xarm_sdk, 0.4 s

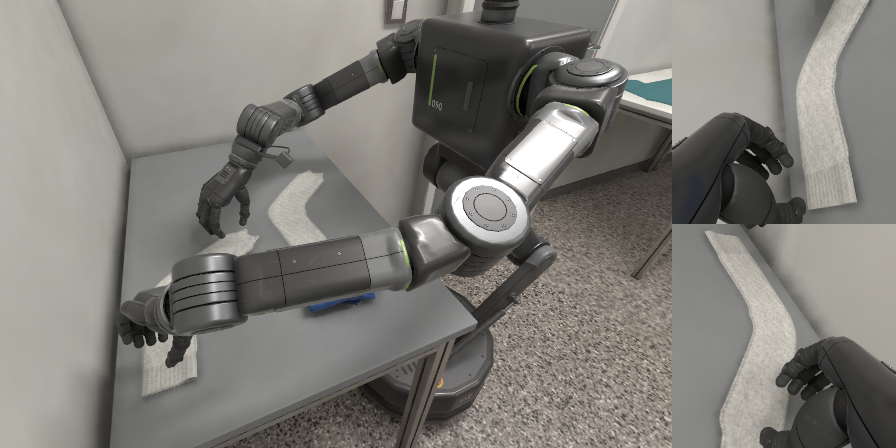R 572 -63 247, 6 -5 -100, 92 39 4, 42, tips 15 18 125, 21 75 125, 4 75 125, -13 76 121, -28 78 110. L 715 202 261, 38 4 -92, -28 96 -8, 31, tips 15 -24 124, 21 -70 125, 4 -70 125, -12 -70 122, -27 -72 109. Base. Camera 600 556 707, -32 -72 -62, -91 41 0
right.set_servo_cartesian([572.5, -63.2, 246.8, 177.9, 3.8, 112.6])
right.set_gripper_position(371)
right.move_thumb(14.9, 18.3, 124.7)
right.move_index(21.0, 74.9, 125.4)
right.move_middle(3.8, 75.5, 125.2)
right.move_ring(-12.7, 76.1, 121.4)
right.move_little(-27.8, 78.0, 109.5)
left.set_servo_cartesian([714.7, 201.7, 261.1, -175.3, 22.0, -161.8])
left.set_gripper_position(278)
left.move_thumb(15.1, -23.7, 124.0)
left.move_index(20.6, -69.7, 125.4)
left.move_middle(4.2, -70.3, 124.9)
left.move_ring(-12.3, -70.3, 121.9)
left.move_little(-27.2, -71.9, 109.3)
base.move(0.0, 0.0, 0.0)

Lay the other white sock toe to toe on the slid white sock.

right.set_servo_cartesian([569.8, -69.5, 208.8, 178.0, 3.8, 112.6])
right.set_gripper_position(369)
right.move_thumb(15.7, 19.0, 124.0)
right.move_index(21.1, 75.5, 125.2)
right.move_middle(3.8, 75.6, 125.3)
right.move_ring(-12.7, 75.9, 121.3)
right.move_little(-27.7, 77.9, 109.5)
left.set_servo_cartesian([711.0, 197.0, 212.7, -175.4, 21.9, -161.8])
left.move_thumb(15.2, -23.6, 124.0)
left.move_middle(4.2, -70.4, 124.9)
left.move_ring(-12.3, -70.4, 121.9)
left.move_little(-27.2, -72.1, 109.4)
base.move(-0.1, 0.1, 0.0)
